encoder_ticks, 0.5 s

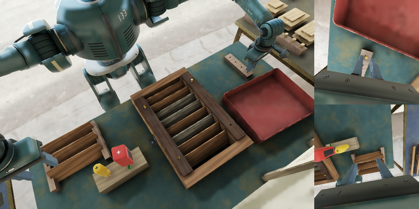R joints 134 59 -118 93 -68 100 -149, 445 -354 276, 0 0 -100, -1 -100 0, 56. L joints 94 82 -102 91 -90 82 -166, 407 510 62, 0 1 -100, 8 -100 -1, 20. Torso joints 336. Base. Camera 694 -105 743, -46 19 -87, 51 85 -8
3569,2723,710,3106,1271,3187,349,56,3120,2986,887,3087,1021,2983,156,20,336,0,0,2048

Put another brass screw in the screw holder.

3570,2722,710,3105,1272,3187,349,56,3221,2908,879,3150,1054,3070,292,20,336,0,0,2048
